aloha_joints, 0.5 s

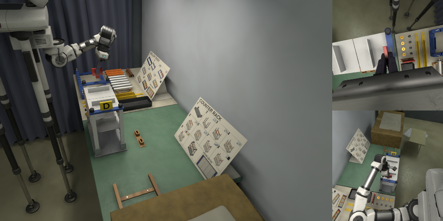R joints -21 102 64 118 47 100 69, 449 -249 373, -35 -2 -94, -4 100 0, 7. Torso joints 676. Base. Camera 304 -1512 908, 37 75 -55, 92 -40 6
[-0.359, 1.777, 1.112, 2.065, 0.812, 1.742, 1.202, 0.06, 0.676, 0.000, 0.000, 0.000]

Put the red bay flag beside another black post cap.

[-0.372, 1.739, 1.130, 2.129, 0.829, 1.731, 1.222, 0.00, 0.677, 0.000, 0.000, 0.000]
